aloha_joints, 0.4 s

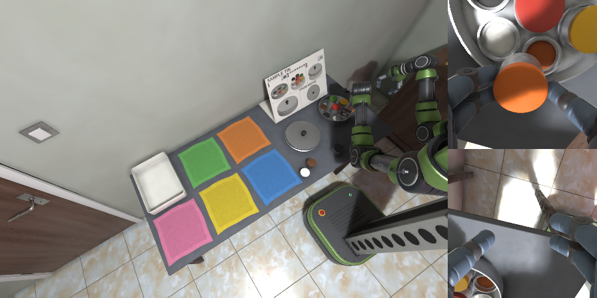R joints 28 12 108 29 -91 138, 525 -401 911, 0 0 -100, -93 -37 0, 53, tips 0 -36 145, 12 35 147, -12 34 147. L joints -37 26 81 22 -73 146, 537 -166 873, 0 1 -100, 33 -94 -1, 43, tips 0 30 145, 12 -30 146, -12 -30 147. Torso joints 614. Base. Camera 144 772 1980, 44 -14 -89, -48 -87 -10
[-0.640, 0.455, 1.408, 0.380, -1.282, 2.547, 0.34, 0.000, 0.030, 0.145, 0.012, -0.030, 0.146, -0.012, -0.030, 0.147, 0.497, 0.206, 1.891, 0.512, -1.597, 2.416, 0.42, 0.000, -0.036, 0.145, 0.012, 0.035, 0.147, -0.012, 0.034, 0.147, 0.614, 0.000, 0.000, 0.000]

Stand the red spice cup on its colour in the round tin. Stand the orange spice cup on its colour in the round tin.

[-0.656, 0.527, 1.226, 0.387, -1.167, 2.514, 0.22, 0.000, 0.020, 0.142, 0.012, -0.021, 0.145, -0.012, -0.021, 0.145, 0.496, 0.206, 1.893, 0.512, -1.597, 2.417, 0.42, 0.000, -0.036, 0.145, 0.012, 0.034, 0.147, -0.012, 0.034, 0.147, 0.614, 0.000, 0.000, 0.000]
